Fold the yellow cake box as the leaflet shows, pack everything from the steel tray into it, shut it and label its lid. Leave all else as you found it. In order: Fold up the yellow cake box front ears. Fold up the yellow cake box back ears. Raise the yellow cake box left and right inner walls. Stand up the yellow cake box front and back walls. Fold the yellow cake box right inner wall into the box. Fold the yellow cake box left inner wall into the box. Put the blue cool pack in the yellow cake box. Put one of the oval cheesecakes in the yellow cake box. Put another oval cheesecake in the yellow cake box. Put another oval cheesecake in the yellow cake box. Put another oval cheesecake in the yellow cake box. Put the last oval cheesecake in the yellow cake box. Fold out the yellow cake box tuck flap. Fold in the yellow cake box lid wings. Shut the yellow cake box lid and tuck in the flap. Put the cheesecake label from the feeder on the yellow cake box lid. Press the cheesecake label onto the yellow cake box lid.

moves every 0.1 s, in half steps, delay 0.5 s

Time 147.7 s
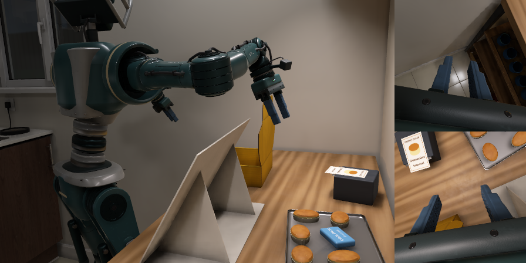C511 R563543499535593485442509419062e509504441 L470566661548582531554500416026e371539654

R520558417502530505500
R515558419504530506500
R511558420504532506500
R511560420502532505500
R509566423502530505500
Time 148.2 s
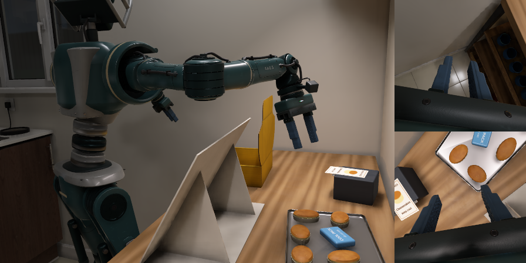C511 R574557477523595479420506440062e505506438 L470566661548582531554500416026e371539654

R505564433502528505500
R502538460501516503500
hold
hold
hold
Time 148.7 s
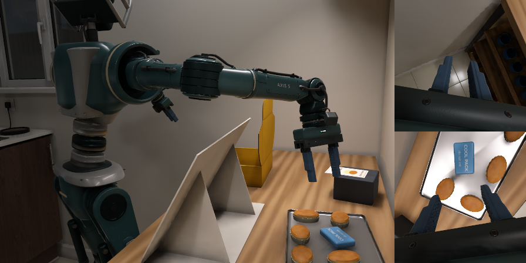C511 R578573455510597476406502467062e505506438 L470566661548582531554500416026e371539654

R500500500
hold
R502522496500502500500
R504562491500504500500
R506586485
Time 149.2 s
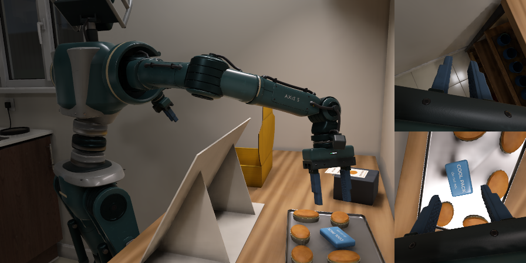C511 R579582445505597476402500479062e507506439 L470566661548582531555500416026e371539654

R507588483500502500500
R506570487
R502546490
R500524496
R499516497
hold
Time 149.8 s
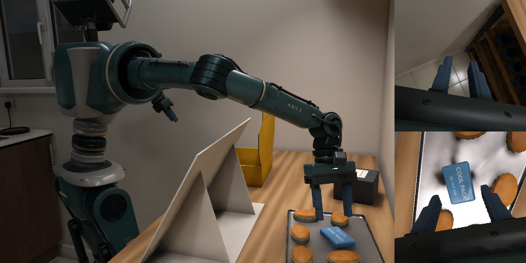C511 R580594443504597476402500481062e511506443 L470566661548582531555500416026e371539654

hold
R499506497498500499497
R499498497
R499496497501500498497
hold
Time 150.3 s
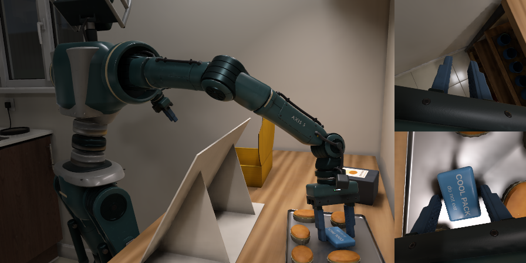C511 R581603442504597476402500482062e517508449 L469566661548582531554500416026e371538654

R500496500500500500497
hold
R502500501500500500497
hold
R500500500500500500497
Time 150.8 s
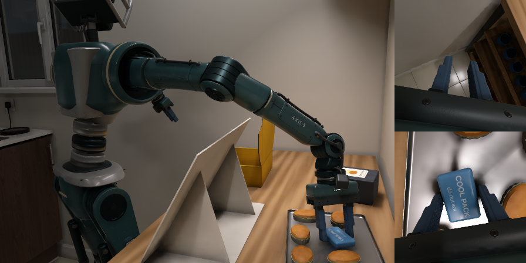C511 R580603441505597476402500482057e516507448 L470566661548582531555500416026e371539654

hold
R500500500500500500497
R500496500
R498470504
R497442512
R488426532
R481420553
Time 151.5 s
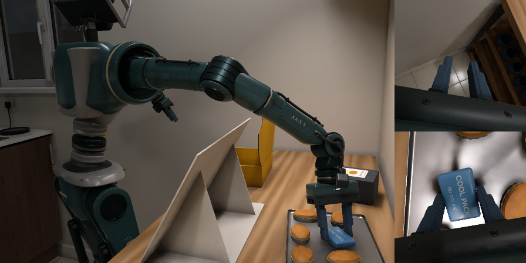C511 R581603441505597476402500482050e516507448 L470566661548582531555500416026e371539654

R479422565
R476426570
R473430573
R471432577
R471434577502492501500
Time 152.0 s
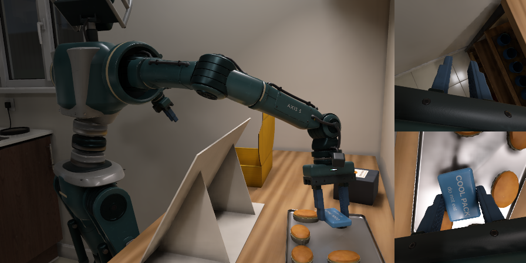C511 R579590446505597476402500482050e510506442 L470566661548582531555500416026e371539654

R472436579501484503500
R470438581499482502500
R469440582500480500500
R467440582502480501500
R465442581501480503500
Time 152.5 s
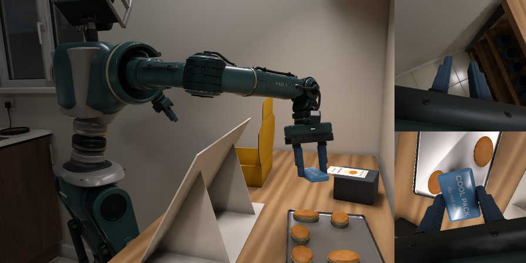C511 R572569466505597476402501481050e506505438 L470566661548582531555500416026e371539654

R462446582501480503500
R462450584500482500500
R459454585500482500500
R454460587502480501500
R451468588502480501500
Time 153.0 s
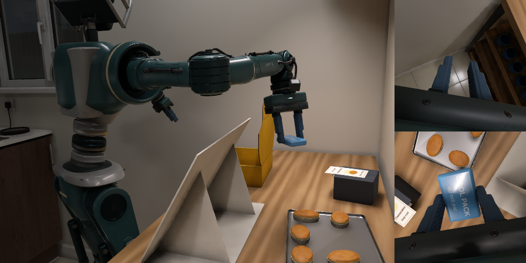C511 R563552487510597478407501463050e509504441 L470566661548582531555500416026e371539654

R449474587500480500500e540480554
R449482589500480500500e539474561
R446492590500482500500
R450504592502482501500
R456516592501480503500
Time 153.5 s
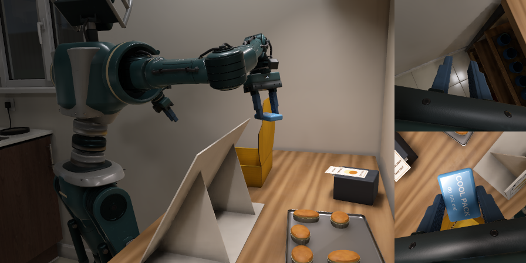C511 R551539511514597480416501446050e518502450 L470566661548582531555500416026e371539654

R466528594502480501500
R477536594500480500500
R494544593500480500500e521502588
R513548591502480501500e514506578
R532552583502480501500e509514569
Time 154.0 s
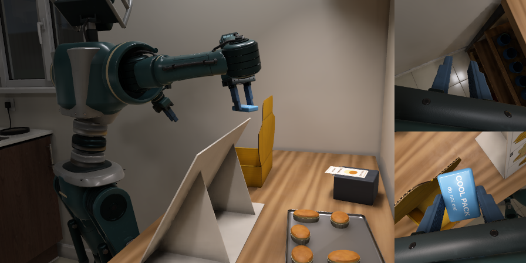C511 R537537535518597483427501432050e529496468 L470566661548582531555500416026e371539654

R545556578503480499500e505520563
R553562569503480499500
R557568560501480498500
R558574547501480498500
R557580535501480498500
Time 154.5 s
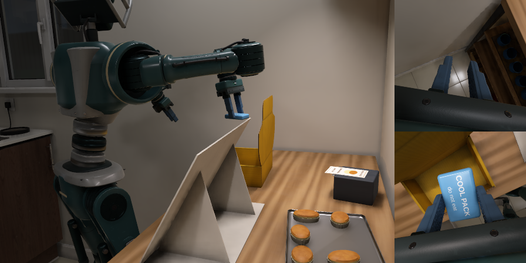C511 R535548561520597486441501419050e536497492 L470566661548582531555500416026e371539654

R552588520501480498500
R544586508501482498500e497530512
R528554501503488499500e498518504
hold
hold
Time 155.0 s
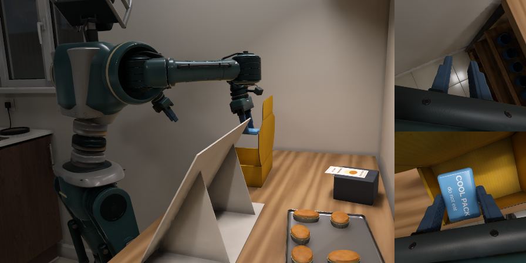C511 R548567578522597490457501410050e536504507 L470566661548582531555500416026e371539654

R501500498
R503506499
R504538500
R506572502
R504584502
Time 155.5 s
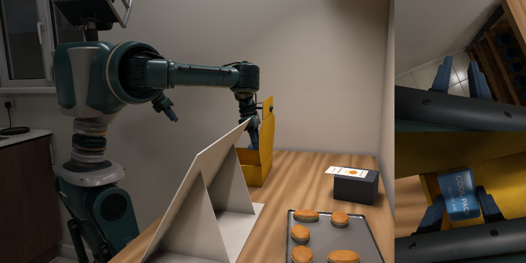C511 R555581580523597494467502406050e536511510 L470566661548582531555500416026e371538654

R504574502
R504554502e494520515
R502534501501500498507
R502516501
hold
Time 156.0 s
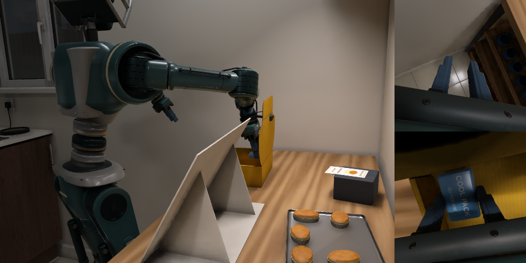C511 R556592581523597494467502406050e535515512 L470566661548582531555500416026e371538654

hold
hold
hold
hold
hold
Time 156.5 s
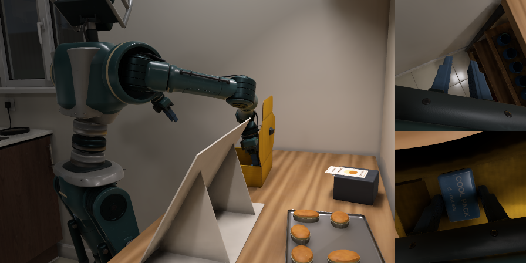C511 R557603581524597494467502406057e533521515 L470566661548582531555500416026e371539654

R500498500
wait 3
R497462501
R492426503
R488412502
R486416496
R489412491499500502500e508456482
R488406482e507450473
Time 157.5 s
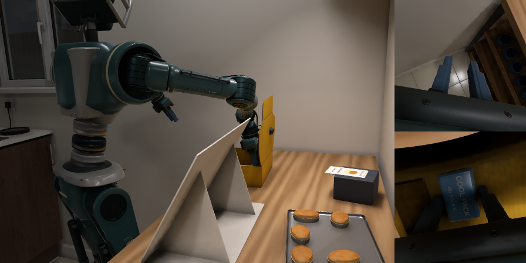C511 R557603581524597494467502406057e533521515 L470566661548582531555500416026e371539654

R482408466498498504500
R475416452500498504500
R472422444500498504500
R470426437
R469432430500498504500
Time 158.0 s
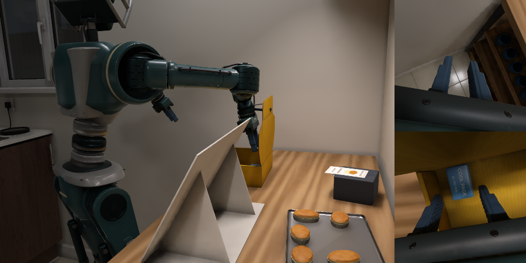C511 R554580580524597494467502406057e536511509 L470566661548582531554500416026e371539654

R469438426500498504500
R471442422498498504500e483478423
R474444419498498504500
R480448415500498504500
R485452413500498504500
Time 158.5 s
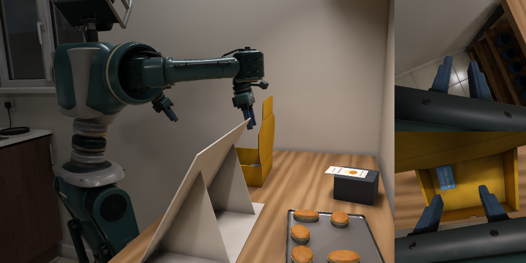C511 R548557567521598495469502405057e536501494 L470566661548582531554500416026e371539654

R496458409498498504500
R506464407498498504500
R519476406500498504500
R530488404500498504500
R540504406498498504500
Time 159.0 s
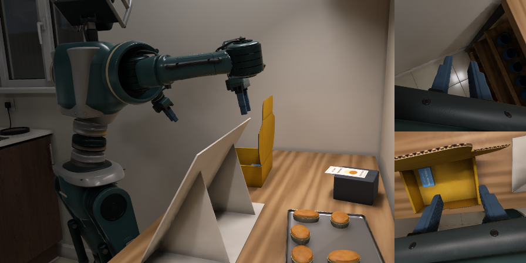C511 R540540545519598496471502404057e531497472 L470566661548582531554500416026e371539654

R545520411498498504500
R544532414498498504500
R543540416
R541546420499498502500e455518468
R539552421499498502500e460516472
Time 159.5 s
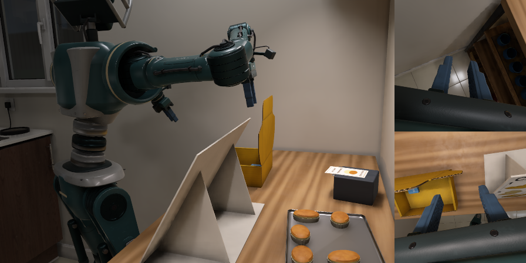C511 R543532519515599497473502404057e518500451 L470566661548582531554500416026e371539654

R537558424501498503500e465510476
R533564429501498503500e472508484
R530570435499498502500
R530574441499498502500
R525582448499498502500
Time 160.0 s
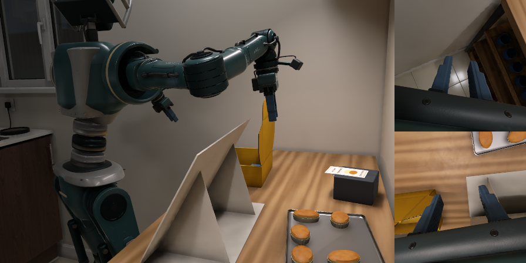C511 R555541496512599497476500403057e505505438 L470566661548582531554500416026e371539654

R522588455499498502500
R518592469501498503500
R513588480501498503500
R507556490
hold
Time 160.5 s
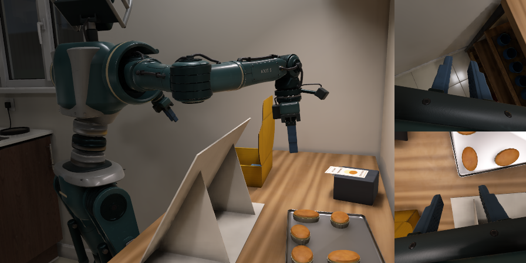C511 R565560477509600498478500403057e498507434 L470566661548582531554500416026e371539654

hold
hold
hold
hold
R501534503
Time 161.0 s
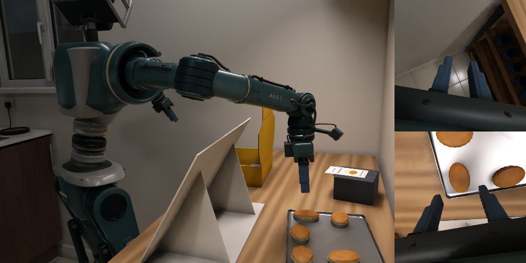C511 R569582469506600499479500402057e501506436 L470566661548582531555500416026e371539654

R501568503500498500500
R503576499
R504564500
R503546499
R501530498
R499514491
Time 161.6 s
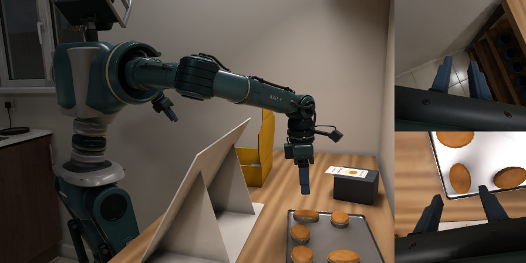C511 R569585469507600499479500402057e502506436 L470566661548582531554500416026e371539654

R497506486
R498510488
R500516496
R500512500
hold
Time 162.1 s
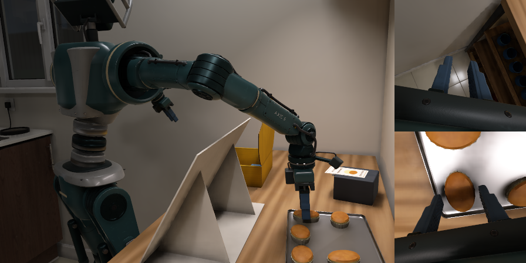C511 R570600469507600499480500402057e509506441 L470566661548582531554500416026e371539654

hold
R500500500500500500497
R500500500
R500500500500500500497
hold
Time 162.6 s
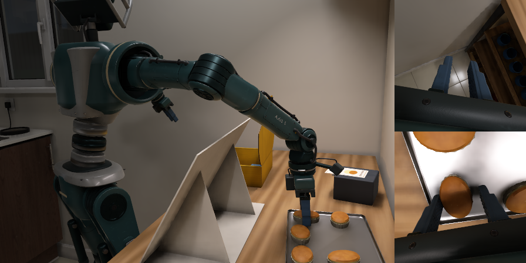C511 R570603467507600499480500402057e509506441 L470566661548582531555500416026e371539654

R500500500500500500497
hold
R500500500500500500497
hold
R500500500500500500497
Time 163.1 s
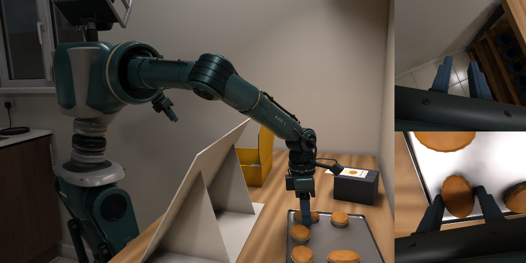C511 R570603467507600499480500402050e509506441 L470566661548582531555500416026e371539654

hold
R500500500500500500497
hold
hold
R498468499e480504487
R497436501e466502472
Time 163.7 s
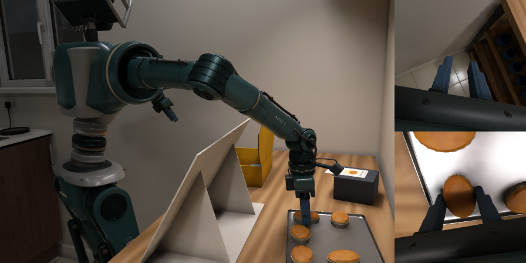C511 R570603467507600499480500402045e509506441 L470566661548582531555500416026e371539654

R496414509e464504473
R497406518499502497500
R497404532499504497500
R495408541
R495412552498502499500
R494418560499502497500
R490424570501502498500
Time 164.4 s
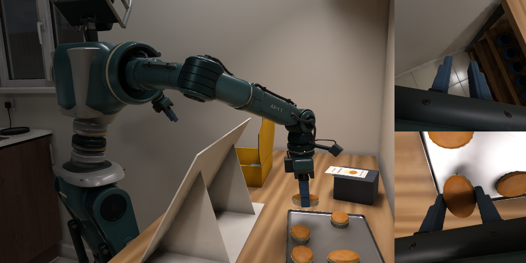C511 R569588469507600499480500402045e503506437 L470566661548582531555500416026e371539654

R484428573501504498500
R479434574
R474438576500502500500
R466444579499502497500
R457450579499502497500
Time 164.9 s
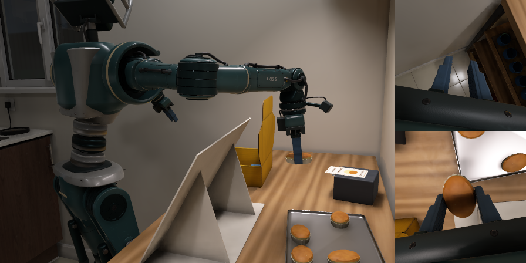C511 R567564482510599498477500403045e502506436 L470566661548582531555500416026e371539654

R449460578500502500500
R441470577500502500500
R434480576501502498500
R434490576501502498500e534484543
R440506579500502500500e538482549
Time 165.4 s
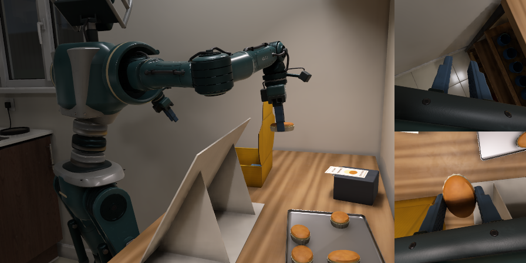C511 R559547503512599497475500403045e510504442 L470566661548582531555500416026e371539654

R446520584501504498500e542480559
R464532589
R483540591500502500500
R504550587500502500500
R521556583501502498500
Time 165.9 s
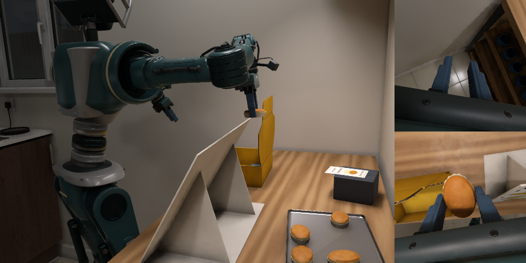C511 R542540524514599496473500404045e519501452 L470566661548582531555500416026e371538654

R530562576501502498500
R538566569499502497500
R542572559500502496500
R543580547502502496500e508524551
R543588532502502496500e504530541
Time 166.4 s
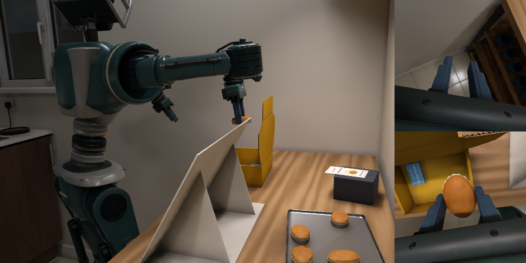C511 R537551548515599495470499405045e531498473 L470566661548582531555500416026e371539654

R539586517e502534531
R524554504e500522515
R512518498501500498500
hold
hold
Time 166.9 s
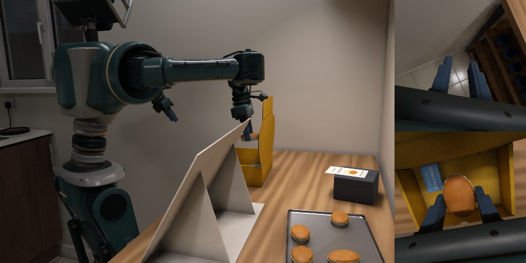C511 R547571564517598494468499405045e536503492 L470566661548582531555500416026e371539654

hold
hold
hold
hold
hold
R503538497
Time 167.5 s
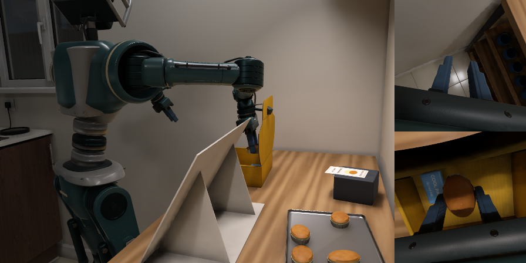C511 R551581566518598494467500405045e536508496 L470566661548582531555500416026e371538654

R506576496
R504586495
R503576497
R503556499e498522514
R501534498500500500508e500510511
R501514498
R500504500
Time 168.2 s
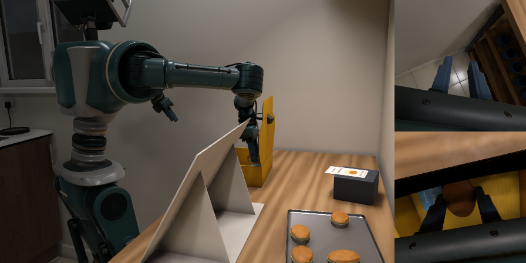C511 R551591566518598494467500405045e536511497 L470566661548582531555500416026e371538654

hold
hold
hold
hold
hold
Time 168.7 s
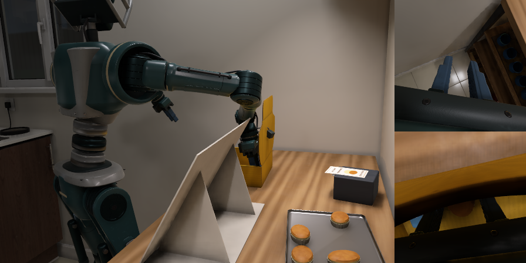C511 R552602565518598494467500406053e536517500 L470566661548582531554500416026e371539654

R498500499
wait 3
R497464503
R492428503
R489414504
R486418503
R475416487e501462472
R463414471500496500505e499458458
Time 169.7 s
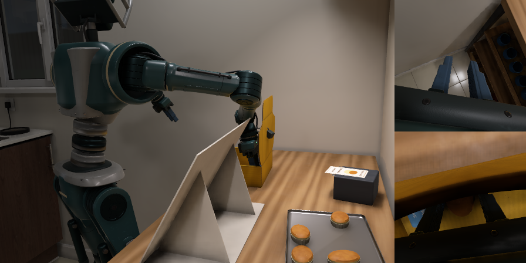C511 R552602565518598493467500406053e536517500 L470566661548582531555500416026e371539654

R457416458500486500500e496462444
R458420451500478500500e488468436
R460422446500472500500
R463424440500470500500
R473428432500470500500
